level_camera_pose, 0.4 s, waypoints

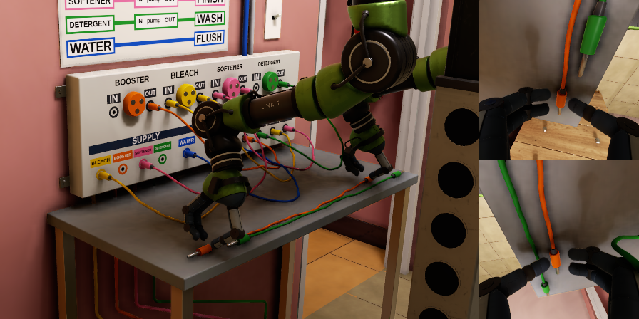R 346 512 1600, 11 94 32, -77 -13 63, 24, tips 0 -21 130, 12 20 130, -12 20 131. L -45 513 1140, -29 94 -16, 75 12 -65, 24, tips 0 21 130, 12 -20 130, -12 -20 130. Base. Camera 530, 1 29 96, 100 -4 0
R586628650511594532423487563024t500500500i500500500m500500500 L489628535471594484575512435024t500500500i500500500m500500500 B500500500

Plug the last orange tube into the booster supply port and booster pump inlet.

R586632650510594532423487563024t500501500 L489632535471594484575513435023t500501500
